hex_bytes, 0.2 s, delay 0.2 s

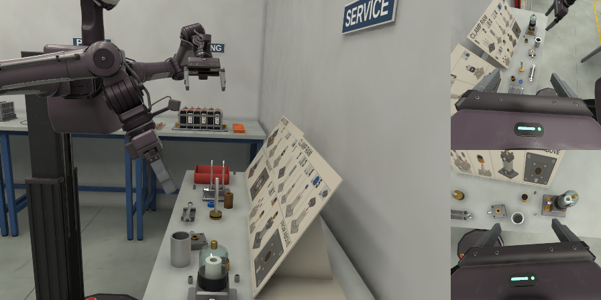R -115 252 745, 45 89 -3, 17 -12 -98, 110. L -64 71 1218, 12 66 -74, -99 1 -16, 110. Base. Camera 462, 1 23 97, 100 -4 0

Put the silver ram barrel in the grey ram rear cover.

7F37BB8E86F57A584E000800800800800800800000800800800
